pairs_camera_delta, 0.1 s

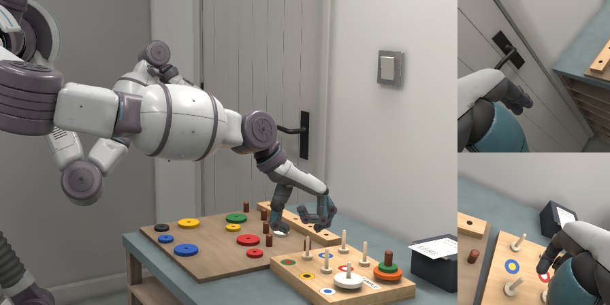R 157 170 1364, 0 98 21, 99 -2 11, 31, tips 24 22 137, 24 94 138, 9 54 92. L -109 -72 1958, 0 97 22, -100 1 -2, 119, tips 21 13 152, 30 -130 154, 6 -130 154. Base. Camera 571, 0 -97 -22

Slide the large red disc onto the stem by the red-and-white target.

R: position x=-30 y=-3 z=+48 rotation rx=+0.5 ry=-5.5 rz=-0.7 grip=-1 thumb thumb_x=+0 thumb_y=+1 thumb_z=+0 index index_x=+0 index_y=+0 index_z=+0 middle middle_x=+0 middle_y=+0 middle_z=+0 | L: position x=+0 y=+0 z=+0 | base forward=+0 left=+0 turn_left=+0.0
